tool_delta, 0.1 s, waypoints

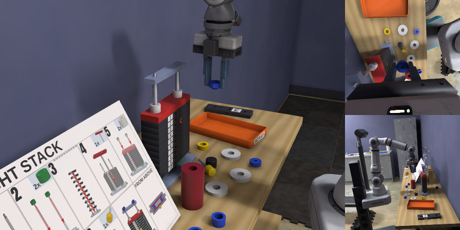R 108 296 919, -1 100 0, 85 1 -53, 32. Camera 1378, 0 39 92, 100 0 0

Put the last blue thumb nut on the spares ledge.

R538525537500501528468
